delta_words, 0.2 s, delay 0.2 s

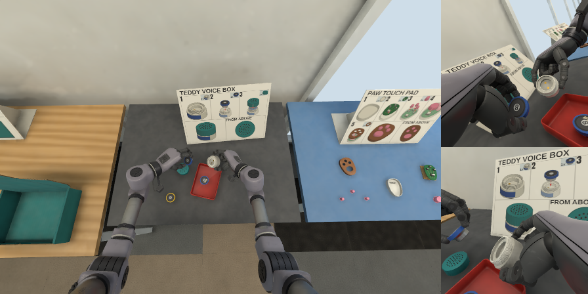R -21 850 258, -69 73 5, -8 -15 99, 33, tips 16 13 124, 23 78 126, 5 45 63, -12 43 56, -28 40 51. L -152 815 252, 48 85 23, -56 50 -66, 36, tips 15 -20 124, 23 -72 125, 5 -71 125, -12 -42 56, -28 -40 51. Base. Camera 933, 0 93 36, 100 0 0

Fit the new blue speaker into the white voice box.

R right 0 close 15t506537490i497465488m500500500r500500500l500500500 L right 75 up 12 near 17 tipaway 4 ccw 4 tipright 11 close 15t502485497i499509498m500507498r500499499l500499499 B500500500
